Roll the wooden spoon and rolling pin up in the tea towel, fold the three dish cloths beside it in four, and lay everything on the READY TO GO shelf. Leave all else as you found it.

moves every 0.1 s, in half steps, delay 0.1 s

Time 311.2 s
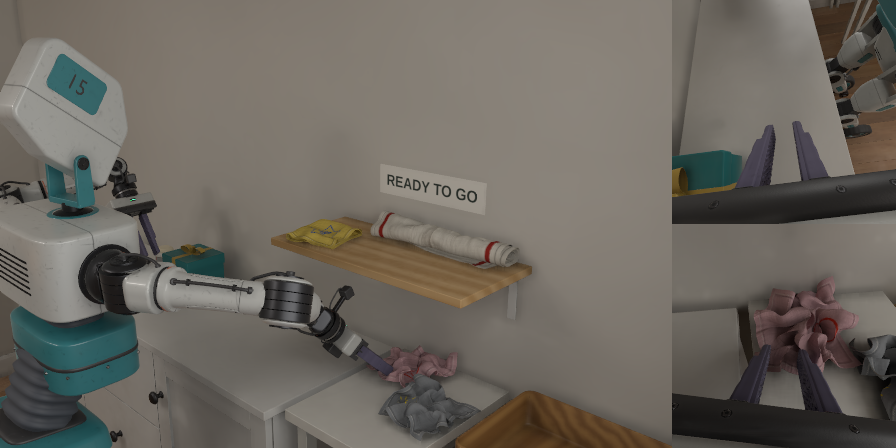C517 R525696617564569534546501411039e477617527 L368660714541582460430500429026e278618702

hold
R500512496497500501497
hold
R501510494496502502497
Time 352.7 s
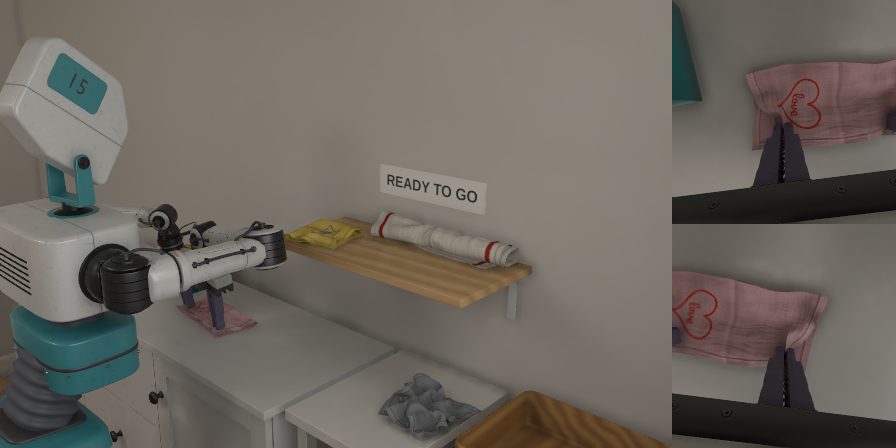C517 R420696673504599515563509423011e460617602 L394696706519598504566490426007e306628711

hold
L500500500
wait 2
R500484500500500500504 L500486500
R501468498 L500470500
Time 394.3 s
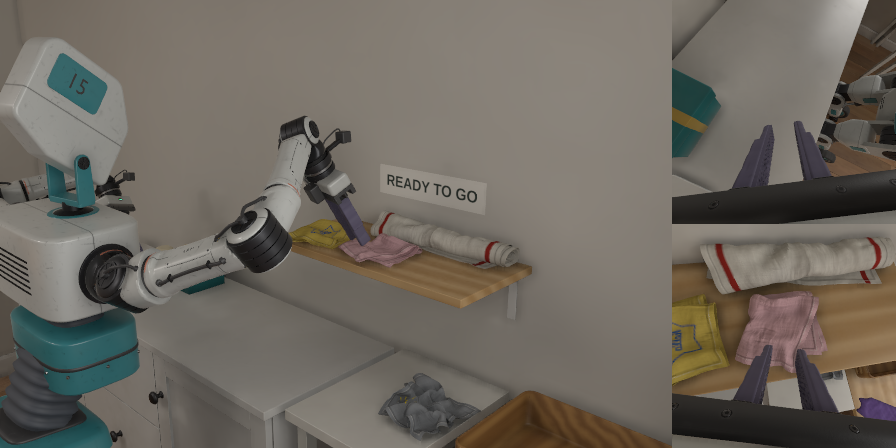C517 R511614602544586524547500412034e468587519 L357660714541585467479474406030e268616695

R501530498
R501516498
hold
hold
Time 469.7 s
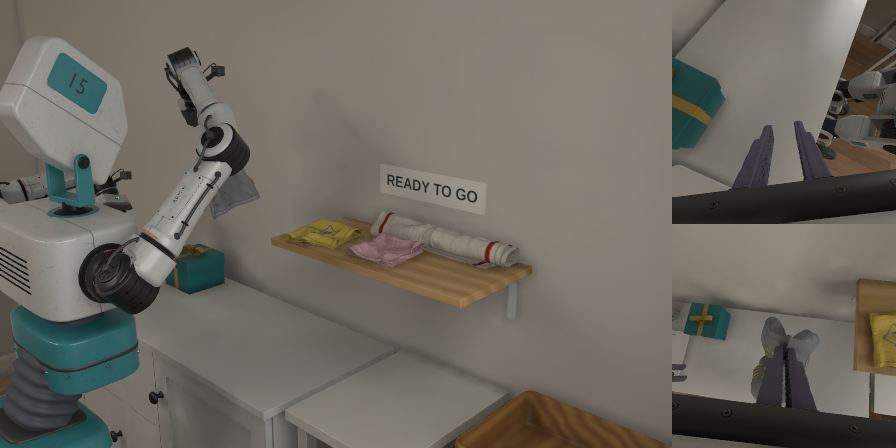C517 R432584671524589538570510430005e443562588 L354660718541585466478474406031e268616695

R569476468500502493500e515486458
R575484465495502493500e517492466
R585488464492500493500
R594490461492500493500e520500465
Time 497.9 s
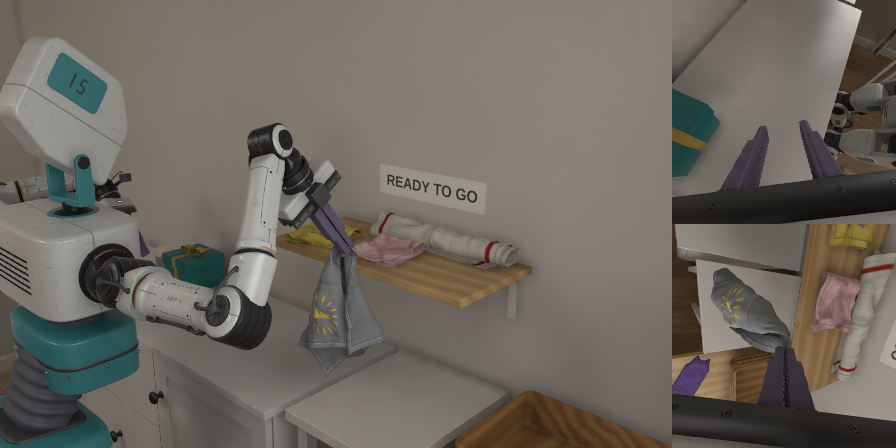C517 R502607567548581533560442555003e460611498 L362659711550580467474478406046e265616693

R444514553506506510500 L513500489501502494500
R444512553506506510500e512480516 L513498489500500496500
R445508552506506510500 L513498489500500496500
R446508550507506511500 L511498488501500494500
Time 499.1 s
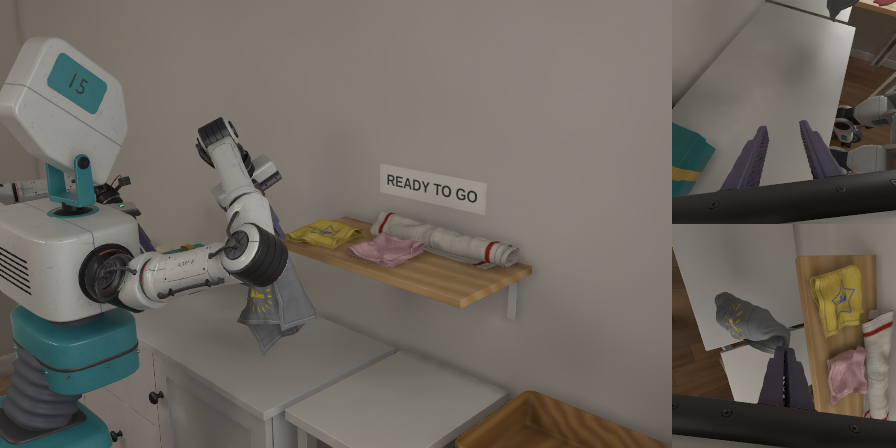C517 R467612600537586536580451534003e466590513 L370659703559574467469483406046e263615691

R448502551506510510500 L511498488500500496500
R450502552507510508500 L511498488501500494500
R449502549506508510500e495460541 L513498489501500494500
R449502549507508511500e492460542 L513498489500502496500
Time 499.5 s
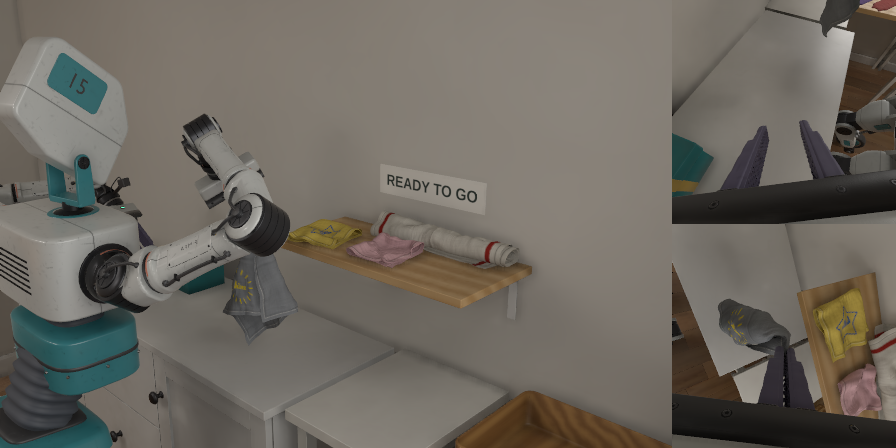C517 R456612612534587537586455526003e466581523 L372658701562572468468485406046e263615690

R451502550507510511500e490462545 L513498489500502496500
R451504550506508510500 L511500488501500494500
R451504550507508508500 L512500486500500493500
R450502552506514510500 L515498486500502493500
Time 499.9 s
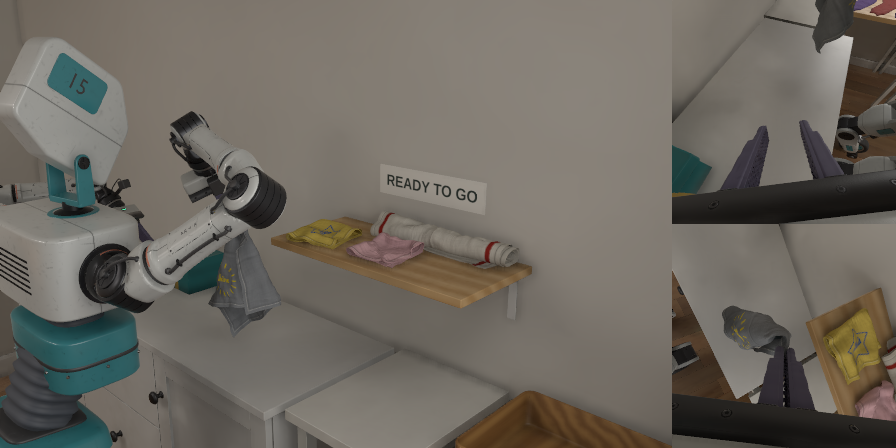C517 R445613623530587539590461519003e464572533 L375658698564569467467486407046e263615690

R452504556505518512500 L518498485502502492500
R454506561504520514500e474464566 L516498484502502492500
R456508565504520514500e471466566 L516498484500500491500
R460506567505520512500 L519498483500500491500
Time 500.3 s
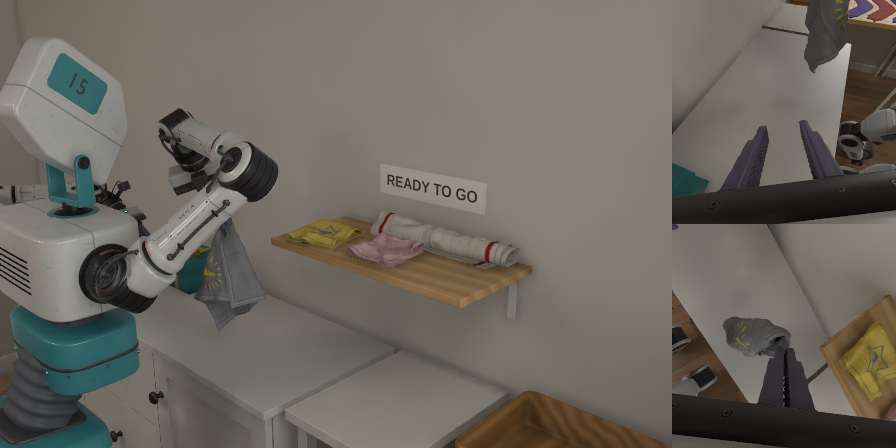C517 R434614635527589537595469504003e460564547 L379658695568566467465489407046e263615690

R464508567505520512500 L520498481500502491500
R472508565505520512500 L520498481500502491500
R480508560502520513500 L520496481500502491500
R488510553502520513500 L520496481502502492500
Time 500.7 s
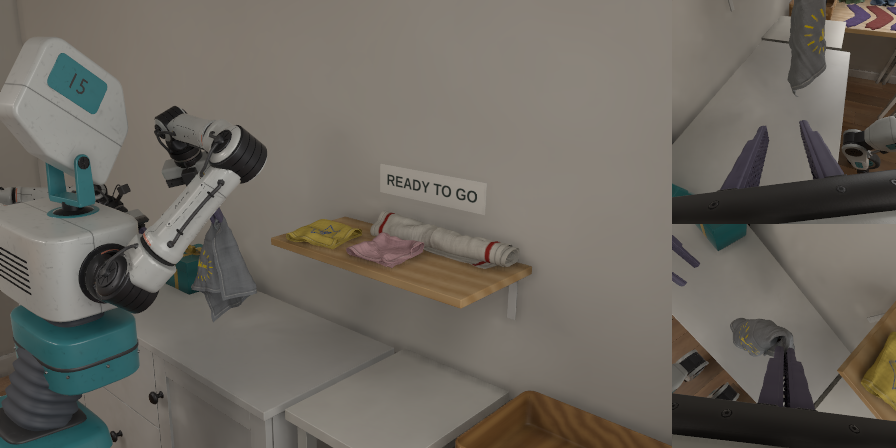C517 R427616650525590535597478488003e454560563 L383657691572561467464492407046e263615690

R494512547505522512500 L520498481502500492500
R502514545505524512500 L521498480500500491500
R508514546503524511500 L521498480500502491500
R513518546501524510500 L521498480500502491500
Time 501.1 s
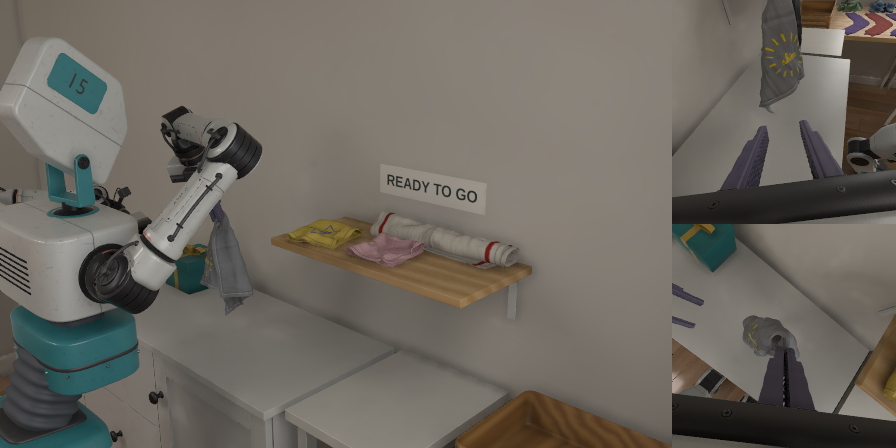C517 R427618660522592532595487471003e451560573 L387657686575557467463495407046e263615691

R517520547501524510500 L521498480501502489500
R520518541503522511500 L520496481501502489500
R521516535504520509500 L517496482500500493500
R518514524501516505500 L512498486500500496500
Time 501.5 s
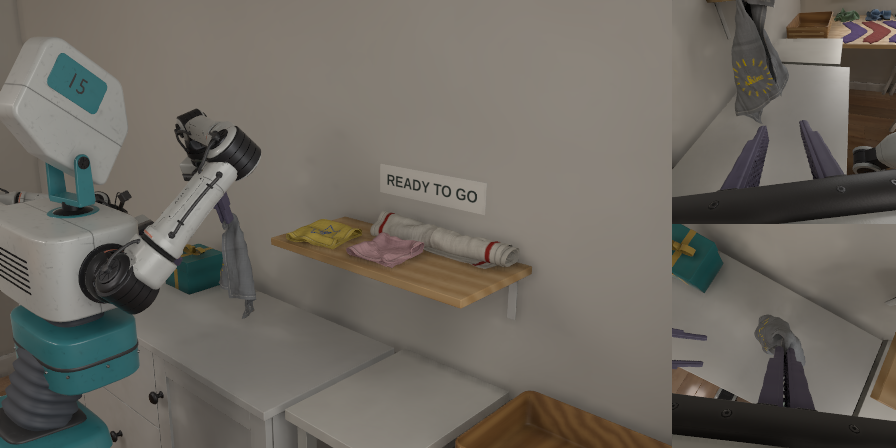C517 R431622670520593529589495455003e449563581 L392656682579552466461499408046e264616692

R513508517501510503500 L509500492502500497500
R507504508501506503500 L505500496
hold
hold
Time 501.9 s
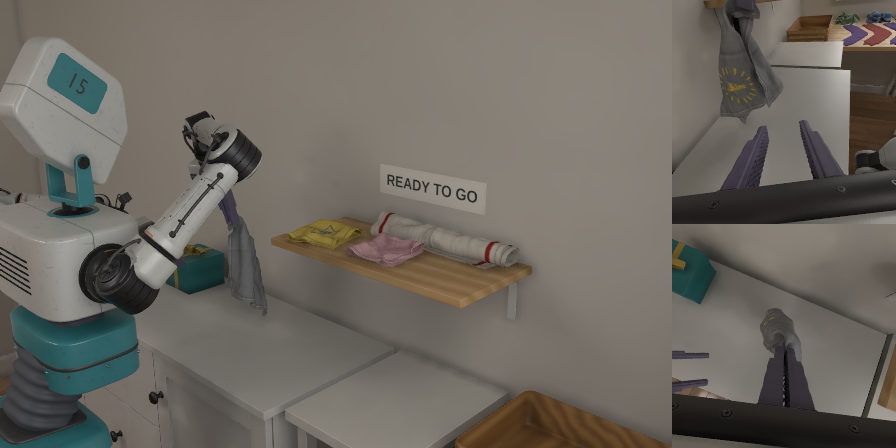C517 R433624673519594529586498449003e449565584 L393656680580550467461500408046e265617693

hold
hold
hold
hold
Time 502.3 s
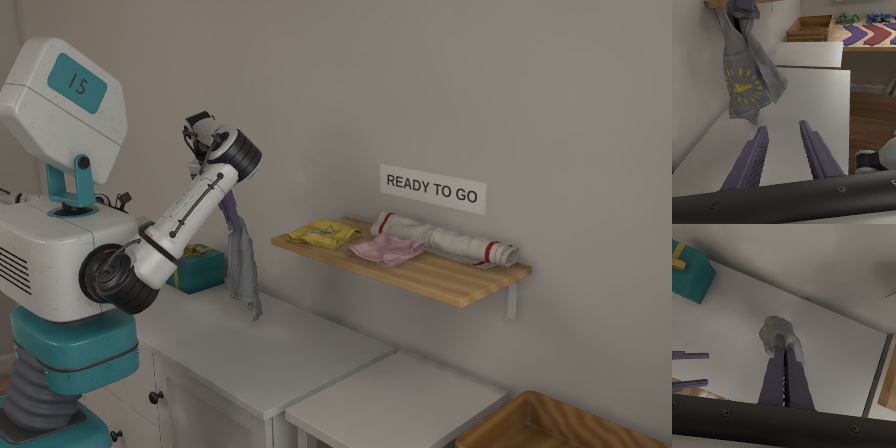C517 R433624673519594529586498449003e449565584 L393656680580550467461500408046e265617693

hold
hold
hold
hold
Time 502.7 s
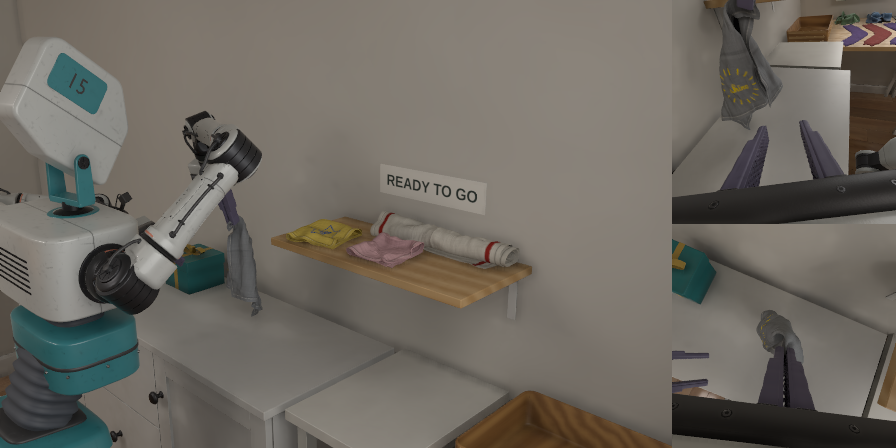C517 R433624673519594529586498449003e449565584 L393656680580550467461500408046e265617693

hold
hold
hold
hold
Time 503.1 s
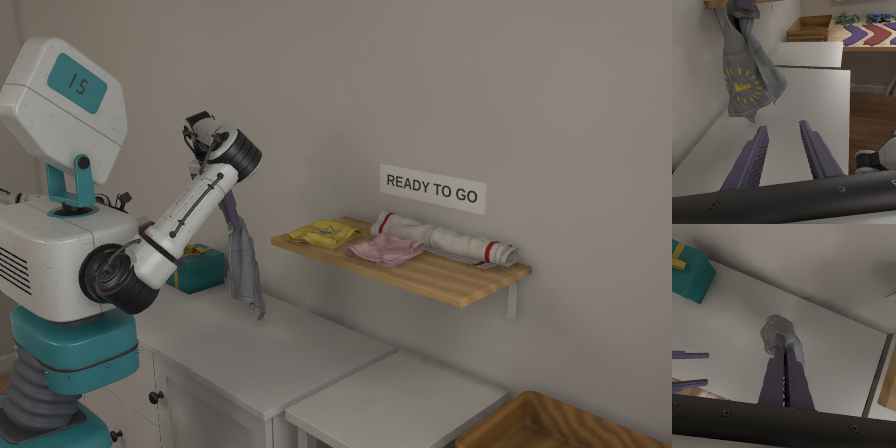C517 R433624673519594529586498449003e449565584 L393656680580550467461500408046e265617693

hold
hold
hold
hold
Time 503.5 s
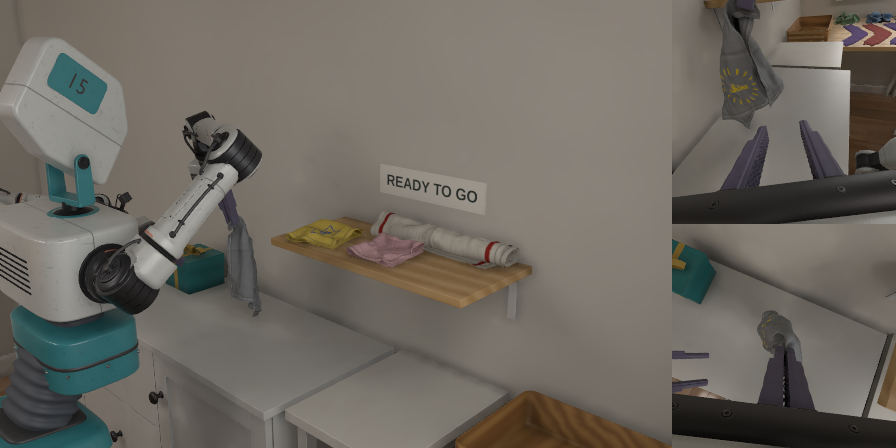C517 R433624673519594529586498449003e449565584 L393656680580550467461500408046e265617693

hold
hold
hold
hold
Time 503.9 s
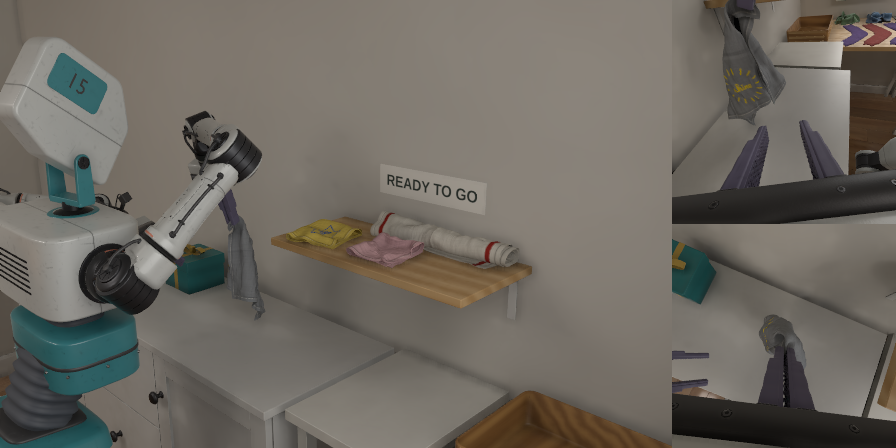C517 R433624673519594529586498449003e449565584 L393656680580550467461500408046e265617693

hold
hold
hold
hold
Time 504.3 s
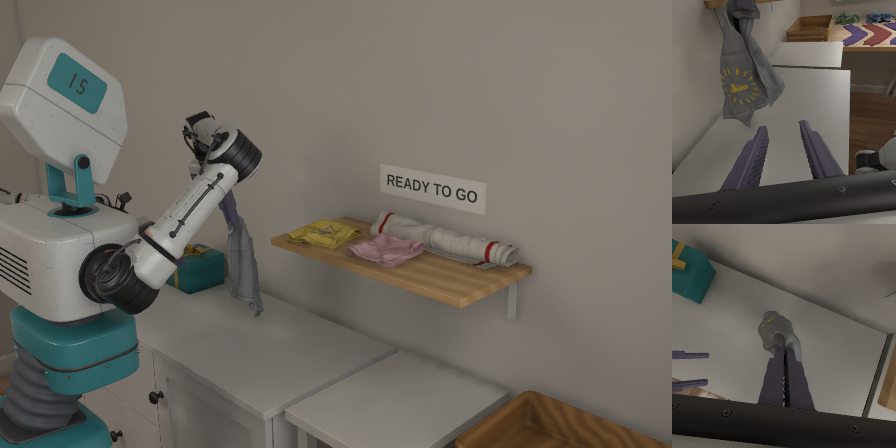C517 R433624673519594529586498449003e449565584 L393656680580550467461500408046e265617693

hold
hold
hold
hold
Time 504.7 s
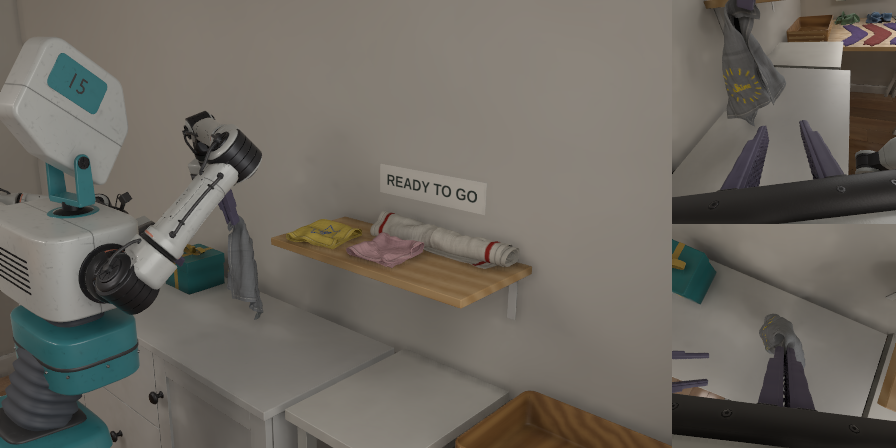C517 R433624673519594529586498449003e449565584 L393656680580550467461500408046e265617693

hold
hold
hold
hold
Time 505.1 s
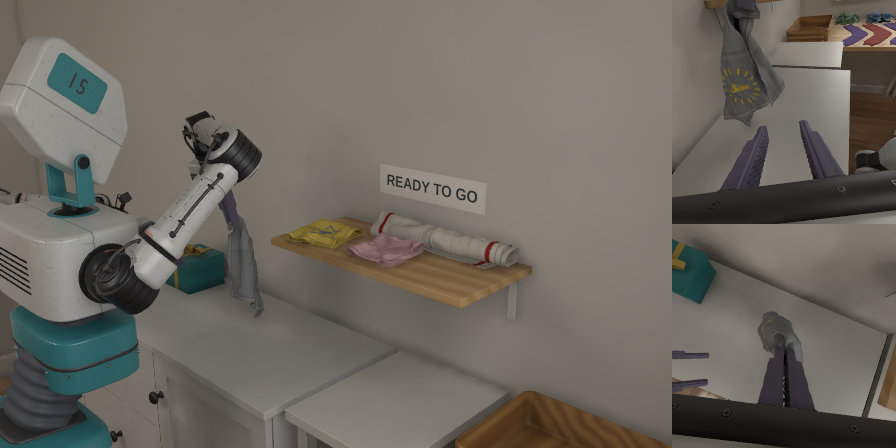C517 R433624673519594529586498449003e449565584 L393656680580550467461500408046e265617693

hold
hold
hold
hold
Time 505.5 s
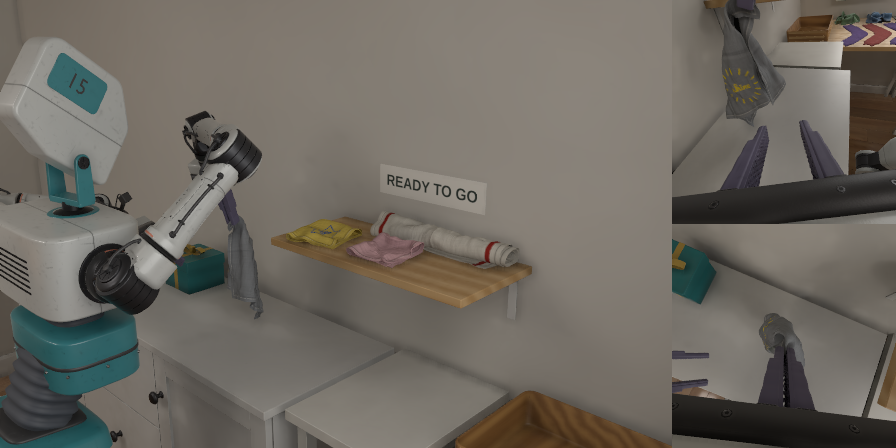C517 R433624673519594529586498449003e449565584 L393656680580550467461500408046e265617693

hold
hold
hold
hold
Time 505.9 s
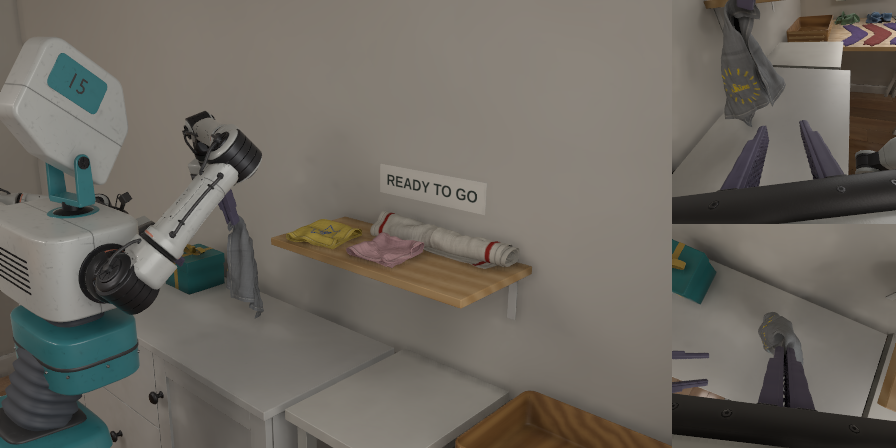C517 R433624673519594529586498449003e449565584 L393656680580550467461500408046e265617693

hold
hold
hold
hold
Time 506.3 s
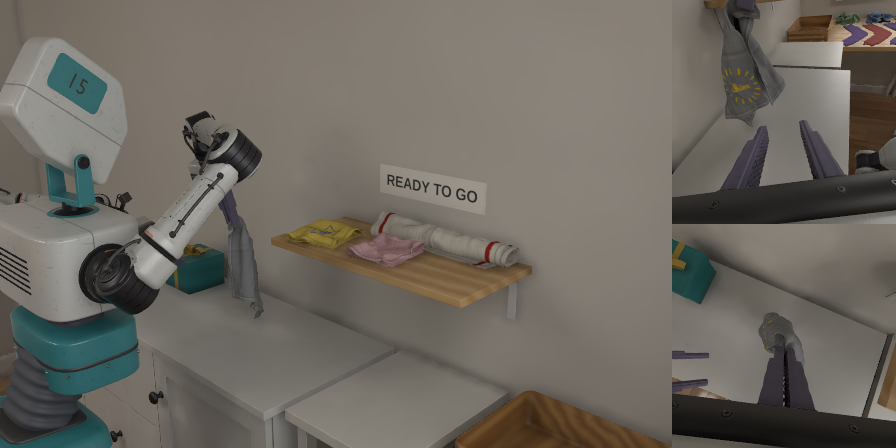C517 R433624673519594529586498449003e449565584 L393656680580550467461500408046e265617693

hold
L502500501498502499489
L505506503498502496500
L512514507497504494500
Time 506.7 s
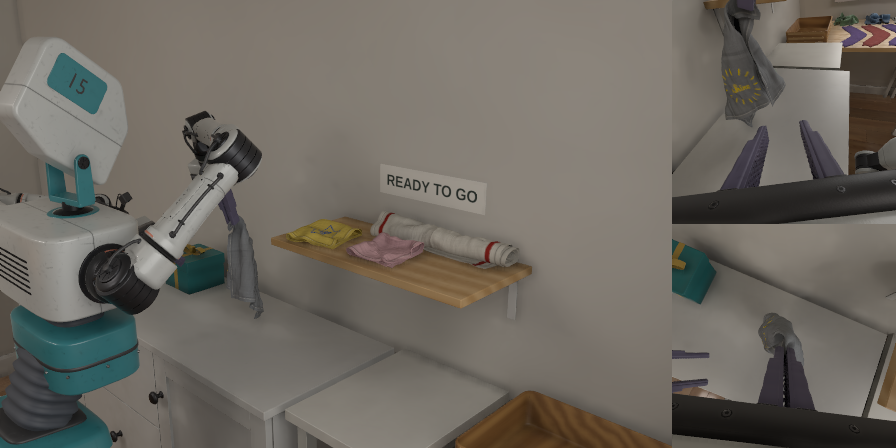C517 R433624673519594529586498449003e449565584 L394656681580550466461500408046e265617693

L521522507496506491500
L529530510493506489500
L535534511490508485500
L540536511491510483500
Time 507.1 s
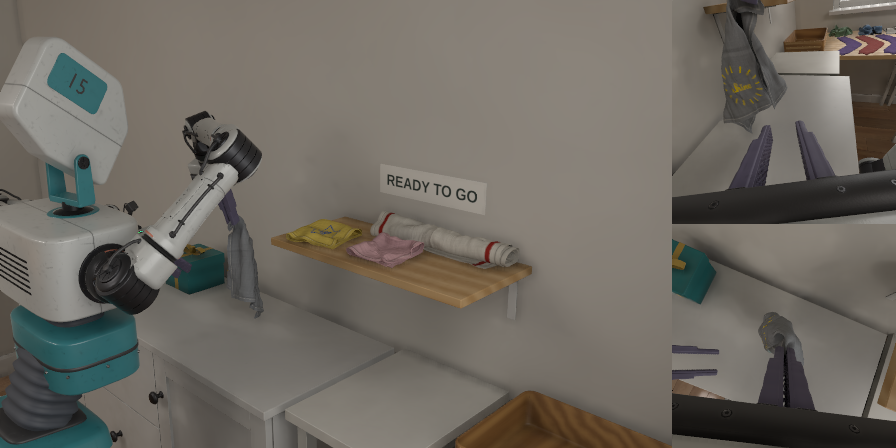C517 R433624673519594529586498449003e449565584 L399661682582542460456498410035e270620696

L540534507492510482500
L540530502490510481500e545542521
Re495494497 L540526498490510481500e549546519
L541522496492510482500e550552513
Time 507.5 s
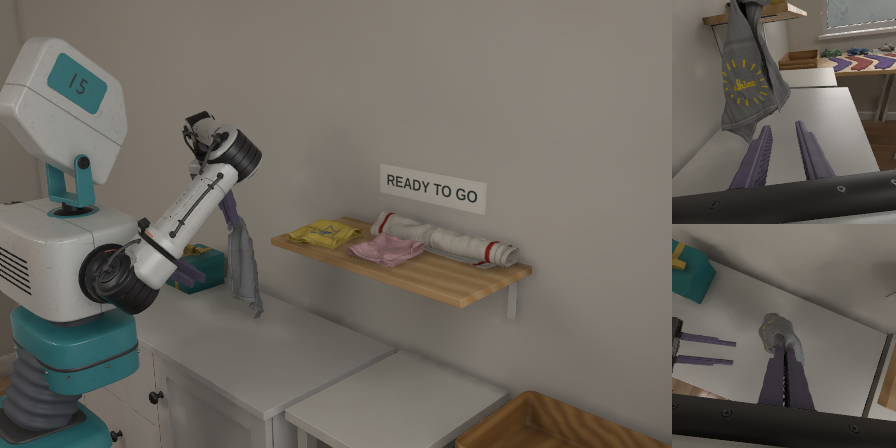C517 R433624673519594529586498449003e449565584 L408668683583526450449498414035e279630701

R500500500 L537520491491510483500
L535514490491510483500
L535510488491510483500
L535506483494508487500
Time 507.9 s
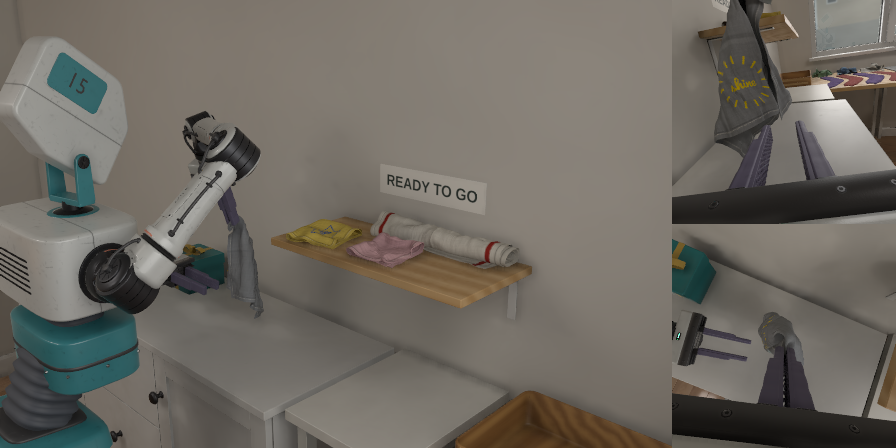C517 R433624673519594529586498449003e449564584 L416672682581512442442499419035e290641703

L535506479497504494500
L536506477
L538506473
L540504470
